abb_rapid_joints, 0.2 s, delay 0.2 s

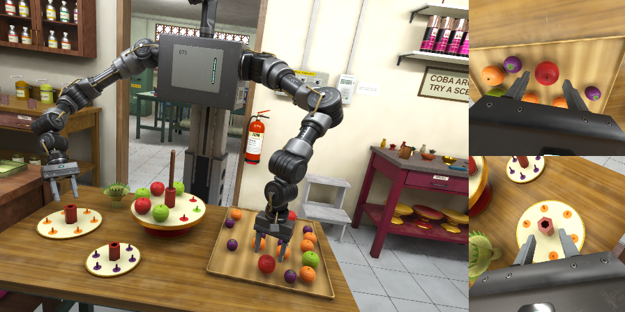R joints 26 49 -50 85 -43 -3 -144, 501 -297 91, 32 56 -77, 86 -50 0, 46. L joints 72 46 -119 77 -47 -4 -68, 485 432 72, 0 0 -100, -20 -98 0, 66. Torso joints 874. Base. Camera 1208 440 578, -94 -20 -29, -25 96 13
T_ROB_R: MoveAbsJ [26.1,49.5,-49.6,84.8,-43.0,-2.9,-144.1], vmax, fine, tool0;
T_ROB_R: g_MoveTo 46.3;
T_ROB_L: MoveAbsJ [72.0,45.7,-118.5,77.1,-47.1,-3.6,-68.2], vmax, fine, tool0;
T_ROB_L: g_MoveTo 66.2;
Set_torso [874.3];
Set_base [0.0,0.0,0.0];

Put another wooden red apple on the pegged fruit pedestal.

T_ROB_R: MoveAbsJ [26.0,49.5,-49.5,84.9,-42.9,-2.9,-144.0], vmax, fine, tool0;
T_ROB_L: MoveAbsJ [66.4,41.9,-118.6,68.8,-42.7,-1.8,-70.6], vmax, fine, tool0;
Set_base [-0.2,0.0,0.0];
